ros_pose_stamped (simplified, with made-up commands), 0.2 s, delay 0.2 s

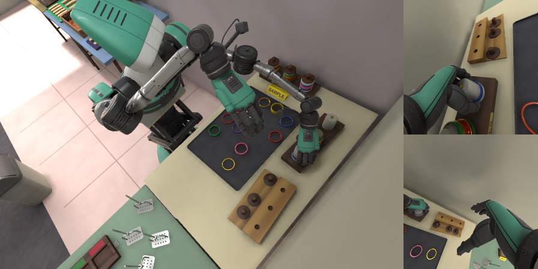R 586 -18 471, 0 0 -100, 99 -17 0, 96, tips 15 -12 123, 21 106 124, 4 106 125, -13 107 122, -28 104 102. L 707 172 54, 0 0 -100, -55 84 0, 56, tips 14 -11 124, 21 -82 126, 4 -82 125, -13 -76 122, -28 -90 109. Base. Camera 816 -288 985, -46 26 -85, 73 66 -20
right_pose: {position: {x: 0.5861, y: -0.0176, z: 0.4715}, orientation: {x: 0.765, y: 0.644, z: 0.001, w: 0.001}}
right_gripper: {position: 0.0960}
right_thumb: {thumb_x: 0.0150, thumb_y: -0.0120, thumb_z: 0.1231}
right_index: {index_x: 0.0211, index_y: 0.1056, index_z: 0.1242}
right_middle: {middle_x: 0.0040, middle_y: 0.1063, middle_z: 0.1253}
right_ring: {ring_x: -0.0125, ring_y: 0.1067, ring_z: 0.1216}
right_little: {little_x: -0.0281, little_y: 0.1044, little_z: 0.1022}
left_pose: {position: {x: 0.7073, y: 0.1719, z: 0.0539}, orientation: {x: -0.287, y: 0.958, z: -0.001, w: 0.001}}
left_gripper: {position: 0.0559}
left_thumb: {thumb_x: 0.0140, thumb_y: -0.0109, thumb_z: 0.1244}
left_index: {index_x: 0.0213, index_y: -0.0816, index_z: 0.1255}
left_middle: {middle_x: 0.0036, middle_y: -0.0819, middle_z: 0.1253}
left_ring: {ring_x: -0.0125, ring_y: -0.0763, ring_z: 0.1218}
left_little: {little_x: -0.0277, little_y: -0.0897, little_z: 0.1090}
base: {forward: 0.0000, left: 0.0000, turn_left: 0.000}

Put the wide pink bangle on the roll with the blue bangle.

right_pose: {position: {x: 0.5860, y: -0.0176, z: 0.4716}, orientation: {x: 0.765, y: 0.644, z: 0.001, w: 0.001}}
left_pose: {position: {x: 0.7061, y: 0.1710, z: 0.0827}, orientation: {x: -0.287, y: 0.958, z: -0.001, w: 0.001}}
left_gripper: {position: 0.0696}
left_thumb: {thumb_x: 0.0140, thumb_y: -0.0047, thumb_z: 0.1244}
left_index: {index_x: 0.0213, index_y: -0.0887, index_z: 0.1256}
left_middle: {middle_x: 0.0036, middle_y: -0.0888, middle_z: 0.1253}
left_ring: {ring_x: -0.0125, ring_y: -0.0897, ring_z: 0.1218}
left_little: {little_x: -0.0275, little_y: -0.0962, little_z: 0.1072}
base: {forward: -0.0001, left: 0.0002, turn_left: 0.000}
